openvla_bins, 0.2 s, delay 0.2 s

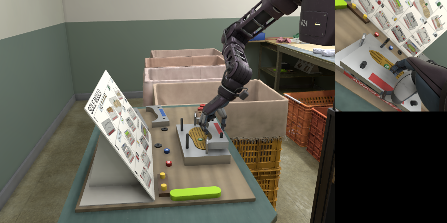R 158 60 1044, 14 92 35, -99 14 2, 40, tips 13 14 104, 20 68 106, 6 65 105, -8 36 47, -19 35 42. Base. Camera 483, -2 -94 -34

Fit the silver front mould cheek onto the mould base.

128 132 129 128 128 128 79 128 128 128 128 128 128 128 128 128 128 128 128 128 128 128 128 128 128
